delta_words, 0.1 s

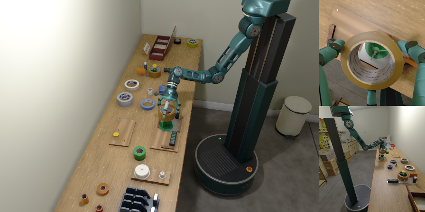R 55 1153 1271, -15 97 -21, 26 24 94, 105, tips 0 -63 153, 51 30 153, -52 30 153. Base. Camera 1290, 1 66 75, 100 -1 0

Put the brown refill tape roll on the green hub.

R down 2 close 15t500507500i483494499m517494499 B500500500
